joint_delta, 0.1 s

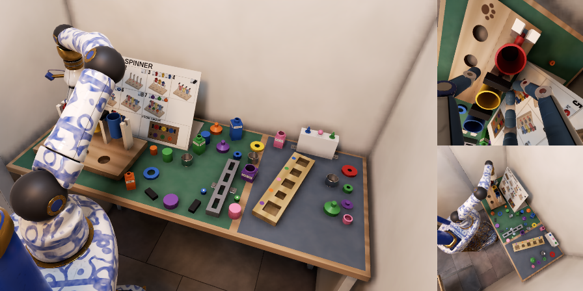R joints -145 -55 -110 81 -53 78 63, 594 28 160, 2 -1 -100, 89 -46 2, 44, tips 0 -64 146, 12 7 147, -11 7 147. Torso joints 531. Base. Camera -441 -312 838, 75 -12 -66, -11 -99 5

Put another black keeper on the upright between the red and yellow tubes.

R500500500500500500500503t500497500i500500500m499500499
